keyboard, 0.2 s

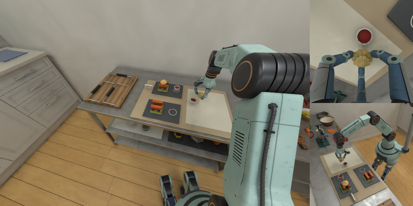R 324 495 515, 1 100 -1, 15 1 99, 46, tips 0 -30 147, 28 17 147, -27 16 146. Base. Camera 581, 0 75 66, 100 0 0

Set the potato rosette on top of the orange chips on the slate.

> a44 r6 s10 q1 x15
